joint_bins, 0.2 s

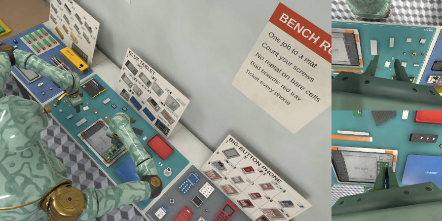R joints 76 28 -80 109 110 -117 -79, 432 -88 73, 0 0 -100, 28 -96 0, 11. L joints 85 52 -89 123 110 -104 93, 406 210 85, 0 0 -100, 18 98 0, 43. Torso joints 294. Base. Camera 57 -499 1282, 48 27 -84, 68 -72 15

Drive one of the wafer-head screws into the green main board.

138 129 116 128 129 140 213 0 128 128 128 128 128 128 128 100 128 128 128 128
